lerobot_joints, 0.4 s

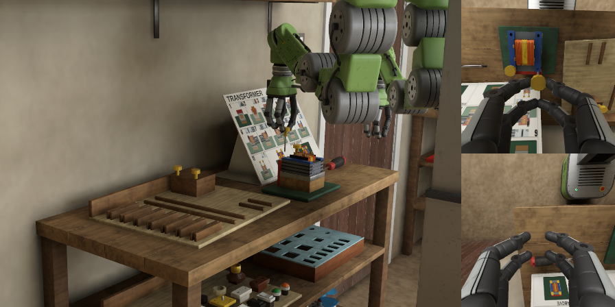R joints 51 -23 85 52 63 -151 -78, 332 -504 135, 0 0 -100, 0 100 0, 22, tips 18 -19 147, 18 19 147, -18 19 147, -18 -19 146. L joints -40 13 80 15 54 -140 3, 470 -125 191, 0 1 -100, 1 100 1, 18, tips 19 17 145, 18 -17 146, -18 -5 142, -18 5 142. Torso joints 761. Base. Camera -513 1476 536, 57 -79 -22, -81 -59 2
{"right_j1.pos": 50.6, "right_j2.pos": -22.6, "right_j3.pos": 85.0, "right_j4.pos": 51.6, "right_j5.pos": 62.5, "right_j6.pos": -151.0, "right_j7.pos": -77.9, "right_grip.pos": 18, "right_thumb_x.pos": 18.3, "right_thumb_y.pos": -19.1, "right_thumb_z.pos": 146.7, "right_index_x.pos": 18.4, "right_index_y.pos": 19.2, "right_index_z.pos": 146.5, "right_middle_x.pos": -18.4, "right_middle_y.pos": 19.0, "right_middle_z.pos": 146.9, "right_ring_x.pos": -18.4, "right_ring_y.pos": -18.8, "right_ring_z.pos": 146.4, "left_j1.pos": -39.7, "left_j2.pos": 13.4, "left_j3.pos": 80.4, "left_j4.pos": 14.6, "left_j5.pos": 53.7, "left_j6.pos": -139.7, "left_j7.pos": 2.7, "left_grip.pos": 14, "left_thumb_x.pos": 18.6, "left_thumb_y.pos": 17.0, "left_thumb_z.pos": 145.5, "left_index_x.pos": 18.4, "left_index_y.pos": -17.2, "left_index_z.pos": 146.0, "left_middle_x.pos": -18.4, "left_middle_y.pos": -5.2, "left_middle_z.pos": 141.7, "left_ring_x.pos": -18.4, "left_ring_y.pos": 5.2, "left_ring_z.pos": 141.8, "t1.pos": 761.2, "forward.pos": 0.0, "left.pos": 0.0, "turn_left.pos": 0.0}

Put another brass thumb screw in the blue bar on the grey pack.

{"right_j1.pos": 50.6, "right_j2.pos": -22.6, "right_j3.pos": 85.0, "right_j4.pos": 51.6, "right_j5.pos": 62.6, "right_j6.pos": -151.0, "right_j7.pos": -77.9, "right_grip.pos": 18, "right_thumb_x.pos": 18.3, "right_thumb_y.pos": -19.9, "right_thumb_z.pos": 146.3, "right_index_x.pos": 18.4, "right_index_y.pos": 19.5, "right_index_z.pos": 146.6, "right_middle_x.pos": -18.4, "right_middle_y.pos": 19.1, "right_middle_z.pos": 146.6, "right_ring_x.pos": -18.4, "right_ring_y.pos": -18.9, "right_ring_z.pos": 147.0, "left_j1.pos": -39.9, "left_j2.pos": 12.8, "left_j3.pos": 80.4, "left_j4.pos": 15.0, "left_j5.pos": 53.4, "left_j6.pos": -139.3, "left_j7.pos": 2.6, "left_grip.pos": 3, "left_thumb_x.pos": 18.6, "left_thumb_y.pos": -4.5, "left_thumb_z.pos": 135.8, "left_index_x.pos": 18.4, "left_index_y.pos": 14.8, "left_index_z.pos": 129.0, "left_middle_x.pos": -18.4, "left_middle_y.pos": 11.4, "left_middle_z.pos": 131.6, "left_ring_x.pos": -18.4, "left_ring_y.pos": -11.4, "left_ring_z.pos": 131.6, "t1.pos": 761.2, "forward.pos": 0.0, "left.pos": -0.2, "turn_left.pos": 0.0}
